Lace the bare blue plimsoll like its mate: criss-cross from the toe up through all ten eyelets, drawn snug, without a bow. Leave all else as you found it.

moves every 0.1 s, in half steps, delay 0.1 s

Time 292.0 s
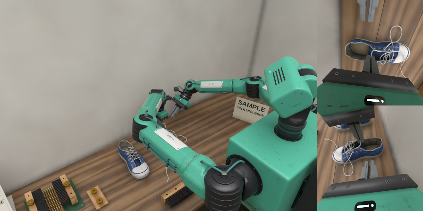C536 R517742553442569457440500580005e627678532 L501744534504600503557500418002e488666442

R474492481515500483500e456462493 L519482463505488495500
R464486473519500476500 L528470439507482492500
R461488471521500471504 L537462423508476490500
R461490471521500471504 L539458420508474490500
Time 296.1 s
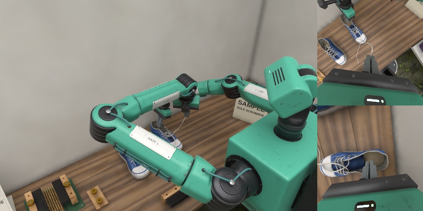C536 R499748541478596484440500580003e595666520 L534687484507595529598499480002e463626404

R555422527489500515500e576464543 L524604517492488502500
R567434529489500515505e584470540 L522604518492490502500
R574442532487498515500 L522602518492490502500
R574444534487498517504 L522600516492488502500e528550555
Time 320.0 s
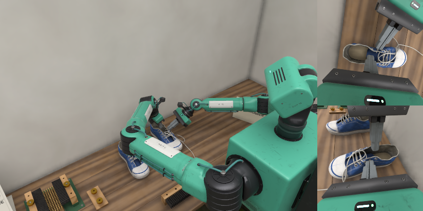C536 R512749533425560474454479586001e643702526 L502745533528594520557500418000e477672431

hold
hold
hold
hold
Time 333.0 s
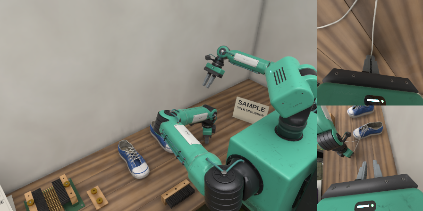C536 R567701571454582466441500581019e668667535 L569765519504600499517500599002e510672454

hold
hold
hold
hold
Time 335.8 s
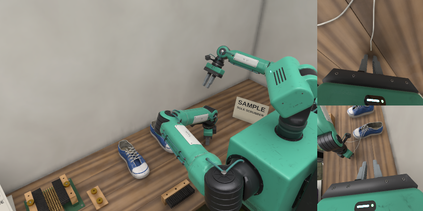C536 R567701571454582466441500581019e668667535 L569765519504600500517500599016e510672454

hold
R495504477500504500505 L500474498500500500503
R488512453500510500512 L497448495500502502507
R485520430500516500500 L480432484503510504500e474446493
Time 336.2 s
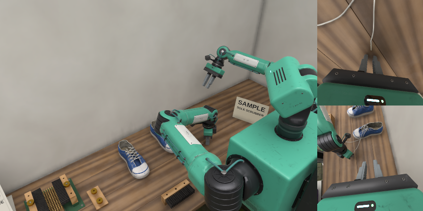C536 R567701569453582467442500581024e669667535 L569763519504600500517500599019e510671454

R479528410500520502508 L464428475507520505500
R478530403500520502500 L450442467509528506500
R476532403500520500507 L443462461512532508500
R476532405498522500500 L439472462512534508500
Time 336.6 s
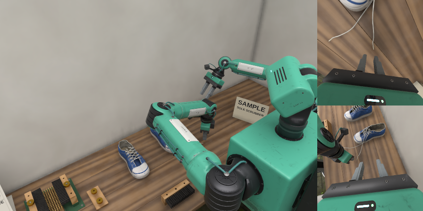C536 R563707551449582474454500589039e677670532 L562750515501600504530496595023e501658451

R478532404498522502508e511506496 L441474461512534508500
R480532402500520502500 L441472461512534508500
R478530403500520500507 L440472459510534508503
R478532404500522500500 L443472461510532508500
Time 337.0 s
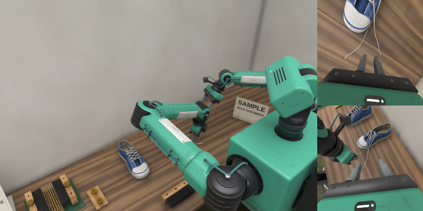C536 R558715531445581482469500595054e681671531 L549744507497599514554490583023e488650442

R478536404498522500505 L441474461512532508500
R479542408498520500500 L443474461512532508500e452472445
R480550412500518500500 L443472461512534508500e455468442
R483564418500514500500 L443472461512534508500
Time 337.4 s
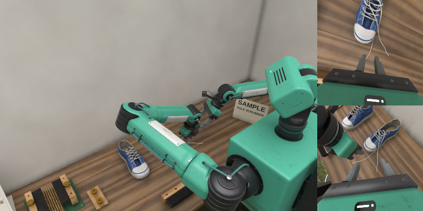C536 R553723510442581491484500599066e676676532 L536738499496597523574487566026e476643430

R485572428500512502500 L441472461512534508500
R487580435500510500500 L443472461512532508500
R487584439500508500503e465564487 L445474460510532508503e460480425
R488586443500506500500e466564483 L443472461512534508500e463480422
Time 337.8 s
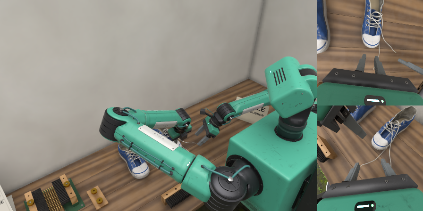C536 R549739494442581496494500600066e668688531 L524733491498594533589486544026e465638414

R489582447500506500500e471566477 L443472461512534508500e466484415
R493566455e477556478 L445472460512532508500e470488414
R495546468500504500500e484540483 L445472460512532510500e471494412
R499522484e490520492 L447472460512534508500e469514402
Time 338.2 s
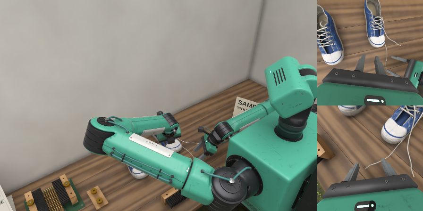C536 R547756483442581498498500600069e661702526 L511727483502591541598489519029e457634395

L447474460510534508500e473522399
L447474460510532508500
L448472464512532508500e489516408
L454476467512530508500e493528416
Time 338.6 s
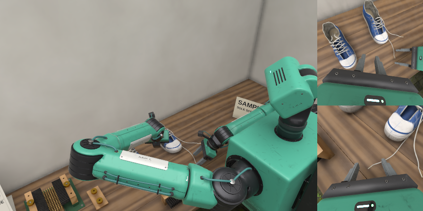C536 R546759481442581499499500600069e660704525 L499721474508587548600495493029e452636373

L463480471509524506500e496526431
L482488483505514503500
hold
R502500500 L502498502
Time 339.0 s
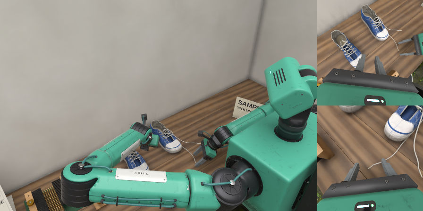C536 R546759481442581499499500600069e660704525 L490717468514584552597499475029e451640358

hold
hold
hold
hold
L504498501
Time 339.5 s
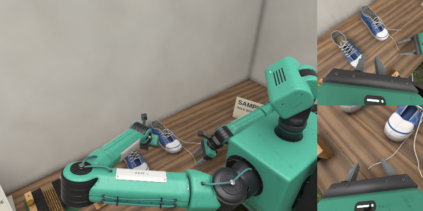C536 R546759481442581499499500600069e660704525 L490717469514584552597500475029e451640358

hold
hold
hold
R502498500497510495500
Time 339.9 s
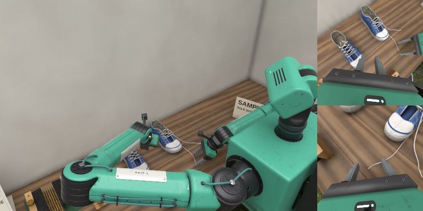C536 R546759481442581499499500600069e660704525 L491717469514584552597500475029e451640358

R504500499493520487500
R505500497492524481500
R505498497492526479500
R505498497490526480500
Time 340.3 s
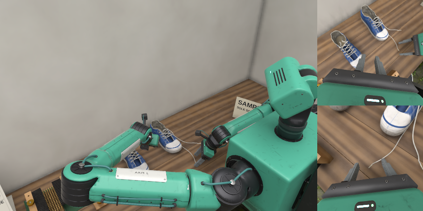C536 R547759481451587503514505599069e656706525 L491717469514584552597500475029e451640358

R505500497490526482500
R505498497492526481500
R507498496492526479500e461500498
R507498496490526480500e463498500
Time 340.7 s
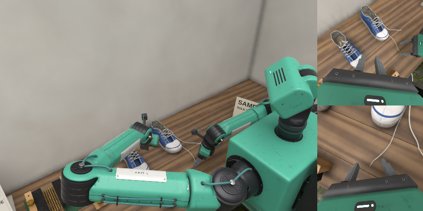C536 R548759480465594505534508594069e649707524 L491717469514584552597500475029e451640358

R505498495490528480500
R507498494490526480500
R507498494490526480500
R507500494492526479500
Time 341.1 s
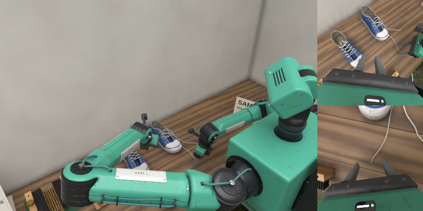C536 R549759480481598502553508584069e641708523 L491717469514584552597500475029e451640358

R507500494492526479500
R507500492490526482500
R507500492490526482500
R507504492492524481500
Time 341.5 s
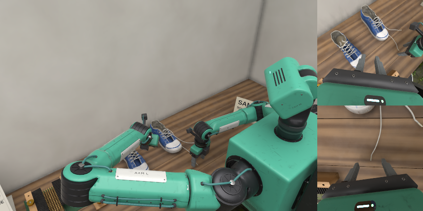C536 R550759478496600497570504571069e635709522 L491717469514584552597500475029e451640358

R505504493492520483500
R503502495496512491500
hold
hold
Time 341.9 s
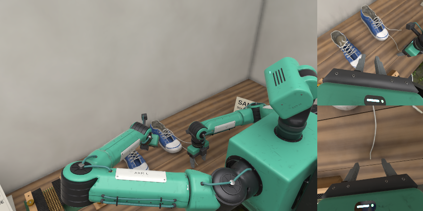C536 R550760477506600493579500562069e632711520 L490717469514584552597500475029e451640358

hold
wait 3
R505500503
hold
hold
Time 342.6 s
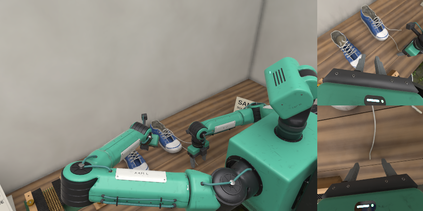C536 R551760478506600493579500562069e632711520 L491717469514584552597500475029e451640358

hold
R502504500500500500473
R502510502500500500460
R503514504500500500460
R503514505500500500477
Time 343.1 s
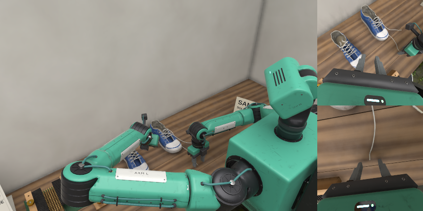C536 R551762478506600493579500562037e632712520 L491717469514584552597500475029e451640358

R503516504
R502518502
R502512500
hold
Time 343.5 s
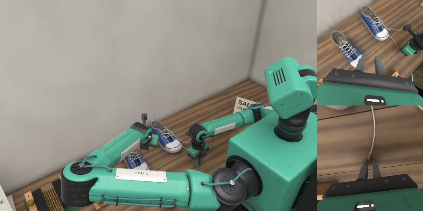C536 R551766479506600493579499562014e633713519 L491717469514584552597500475029e451640358

R504502497500500500486
hold
hold
hold
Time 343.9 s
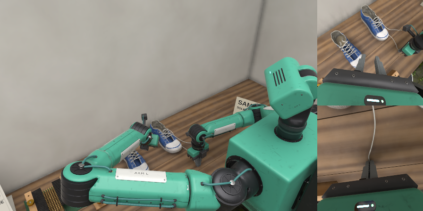C536 R551766478506600493579500562001e633713519 L490717469514584552597500475029e451640358

hold
hold
R504480499500500500500
R502454500500498500500
R493430504506486501500
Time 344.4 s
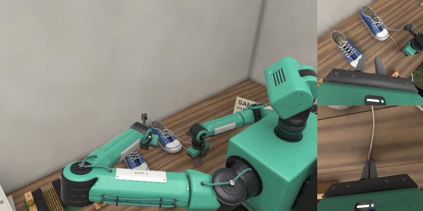C536 R551763478506600493578500562001e633712519 L491717469514584552597500475029e451640358

R485418505513476501500
R483416506517470503500e455438522
R483422506517468503500e455414528
R483426506516468501500e455396530
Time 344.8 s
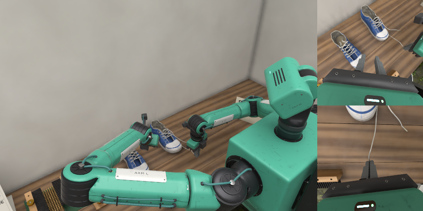C536 R547746480504600504566494575001e626702523 L491717469514584552597500475029e451640358

R481424506516470501500e457404521
R481424506515470503500e464414514
R481428506515468503500e467412509
R481430506517468503500e470420504
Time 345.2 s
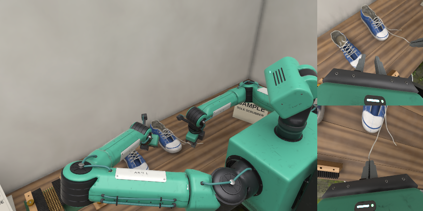C536 R543730481501599517546485587001e617682528 L491717469514584552597500475029e451640358

R477428505517468503500e474426501 L502494500
R475432505515470501500e473416496 L503476504504508497500
R475432507516470501500e479416496 L504456507509516494500
R473436508517470503500 L502442508514522491500
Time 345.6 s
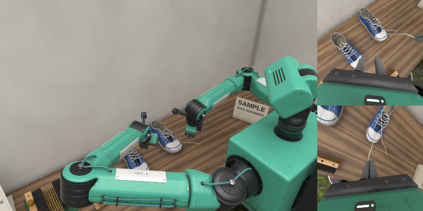C536 R537715483494596529524474593001e611663529 L491713470517583553596499471029e451640357

R473440508517470503500 L502432508516526490500
R469440508517468503500 L504428511516528490500
R467444507517468503500 L507432513516528488504
R465446507517468503500 L509436514516528488500
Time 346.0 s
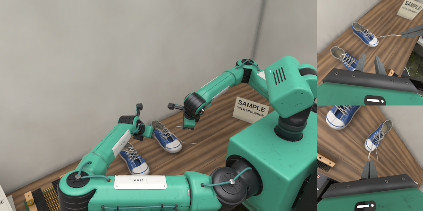C536 R530702485484591538502462592001e607651527 L491699472534575557588496453029e451642351

R463448508515470503500 L513440514516528490503
R461452508515470503500 L520444516516528490500
R459452509517468503500 L523448522518528488504
R459452509517468503500 L526454525518528488500
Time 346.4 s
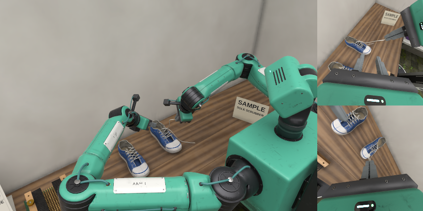C536 R521691487473586544482451585001e605642525 L493687476552564556576496435040e450645352

R461454508517470503500 L530460524516528490504
R464458505515472503500 L529464523514526491500
R470464504513476503500 L524468519512522491500
R484478501507486503500 L517482511509512496500
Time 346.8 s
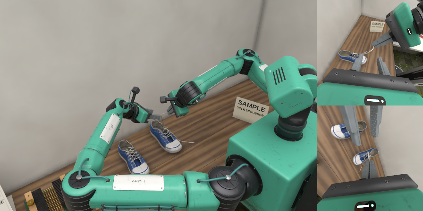C536 R512682488462580546465441573001e604636523 L498679481568553551561499421044e449649359

hold
L504498497500500500500
R504498499
hold
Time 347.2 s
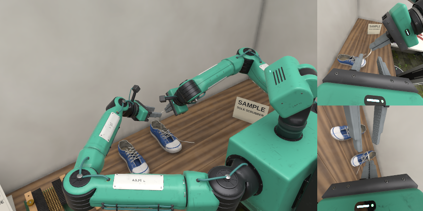C536 R510680489459579546462439570001e604635523 L499677482570551550558500419044e449651361

hold
hold
hold
L504498501e501492504
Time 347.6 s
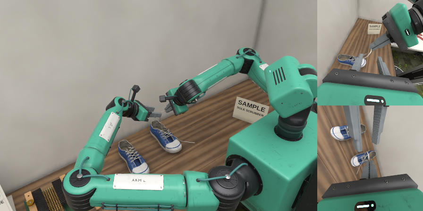C536 R510681489460579546462440570001e604635523 L499677482570551550558500419044e449651361

Le501492504
L504498501
hold
hold
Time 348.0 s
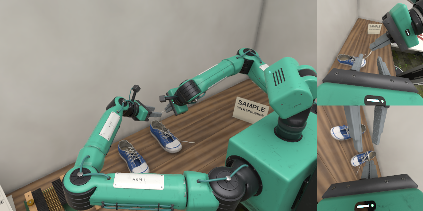C536 R510681489460579546462440570001e604635523 L500677482570551550558500419044e449649361

hold
hold
hold
hold
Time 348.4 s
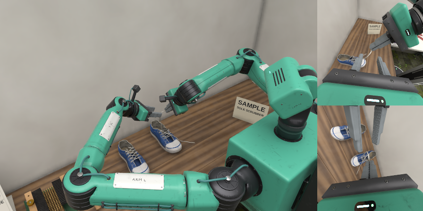C536 R510681489460579546462440570001e604635523 L500677482570551550558500419044e449649361

hold
hold
hold
hold
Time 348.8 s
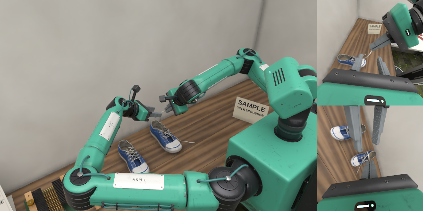C536 R510681489460579546462440570001e604635523 L500677482570551550558500419044e449649361

hold
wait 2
L518504507500500500495
L532512516500500500490
L537516521
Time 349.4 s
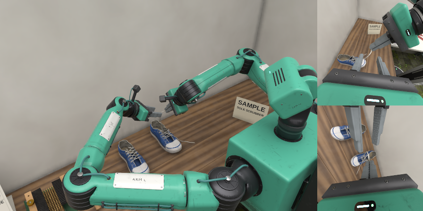C536 R510681489460579546462440570001e604635523 L501678483570551550558500419039e449649362

L533514520
L520506510
hold
hold
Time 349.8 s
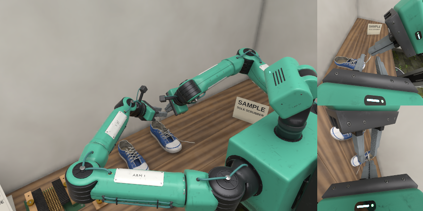C536 R510681489460579546462440570001e604635523 L507681486570551550558500419034e449650367

L502498500500500502466
hold
hold
hold
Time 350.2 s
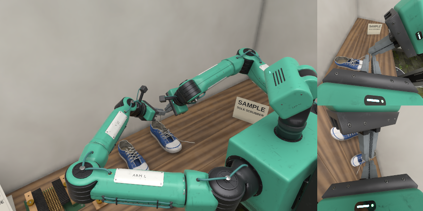C536 R510681489460579546462440570001e604635523 L507681486570551550558500419002e449650367

hold
hold
hold
R507498503500500500513
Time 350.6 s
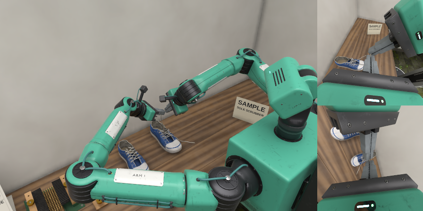C536 R510681489460579546462440570001e604635523 L507681486570551550558500419001e449650367

R509498504500500500520
R516498509
R521496512
R516496509
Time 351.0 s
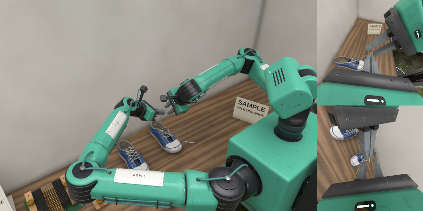C536 R512681490460579546462440570021e606635523 L507681486570551550558500419001e449650367

hold
hold
hold
hold
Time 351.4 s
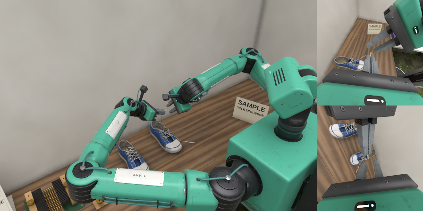C536 R513680491460579546462440570021e607635524 L507681486570551550558500419001e449650367

hold
hold
R506512517496498501500 L494518499498498502500
R509528535490496500500e533526522 L482540502499498504500
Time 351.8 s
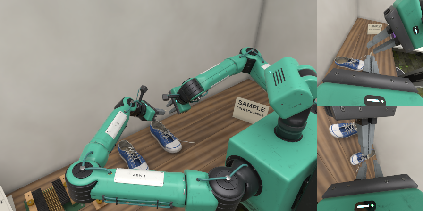C536 R513680491460579546462440570021e607635524 L507681486570551550558500419001e449650367

R513544554484494499500e554538532 L472564504499498506500
R514556569480492500500 L464580503500496508500
R515560574478492501500 L458588503500494508500
R517560574476492501500 L456590503500494510500e499530506
